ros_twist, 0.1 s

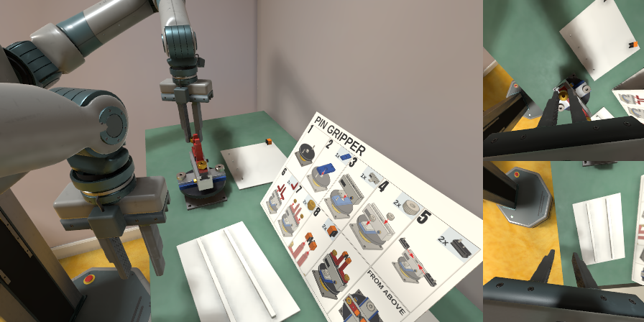R 485 -218 149, 0 0 -100, 99 10 0, 44. L 500 194 168, 0 0 -100, 98 -17 0, 23. Base. Camera 666 -472 519, -4 84 -55, 100 2 -3

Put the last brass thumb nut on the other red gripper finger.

right_twist: {linear: {x: 0.000, y: 0.000, z: 0.000}, angular: {x: 0.00, y: 0.00, z: 0.00}}
right_gripper: {position: 0.044}
left_twist: {linear: {x: 0.000, y: 0.001, z: -0.034}, angular: {x: 0.00, y: 0.00, z: 0.00}}
left_gripper: {position: 0.000}
cmd_vel: {linear: {x: 0.000, y: 0.000}, angular: {z: 0.00}}
